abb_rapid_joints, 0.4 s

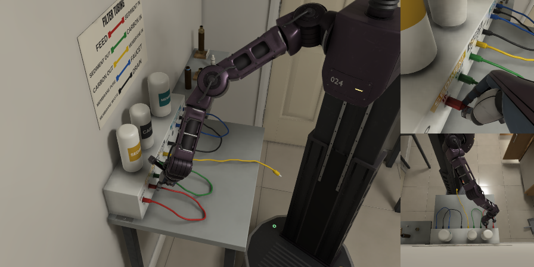R joints 62 34 -119 49 71 -60 -157, 485 -396 901, 49 -29 -82, -83 -44 -34, 0, tips 7 37 103, 13 50 106, 6 38 53, -8 35 47, -18 35 43. Torso joints 898. Base. Camera 984 239 1851, -56 -49 -67, -66 75 0
MoveAbsJ [61.6,34.1,-119.4,49.5,70.8,-60.1,-157.0], vmax, fine, tool0;
g_MoveTo 0.0;
Set_thumb [6.5,36.7,103.1];
Set_index [12.9,50.5,106.5];
Set_middle [5.6,37.5,53.1];
Set_ring [-8.3,35.2,47.3];
Set_little [-18.4,35.1,42.5];
Set_torso [898.3];
Set_base [0.0,0.0,0.0];

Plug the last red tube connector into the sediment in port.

MoveAbsJ [62.0,34.4,-119.9,51.7,69.2,-60.6,-154.5], vmax, fine, tool0;
g_MoveTo 0.5;
Set_thumb [14.6,54.5,95.3];
Set_index [17.9,25.3,95.3];
Set_middle [5.6,37.5,52.9];
Set_ring [-9.1,35.9,46.6];
Set_little [-18.1,35.2,42.3];
Set_base [0.2,-0.3,0.0];
